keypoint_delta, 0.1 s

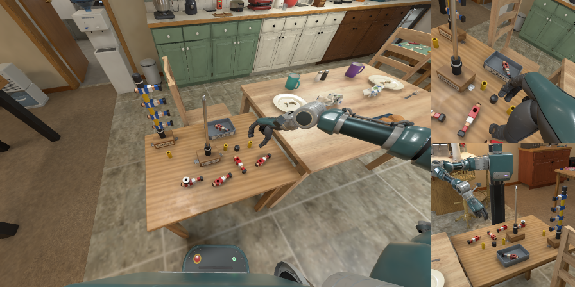R 172 470 396, -25 96 -14, -46 1 89, 49, tips 15 15 125, 24 78 126, 6 79 126, -10 40 66, -21 39 59. Base. Head 0 51. Camera 653, 0 78 62, 100 0 0

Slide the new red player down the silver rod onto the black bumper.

R524502483468498516510499520t500501500r500500500l501500499 B500500500 E500500
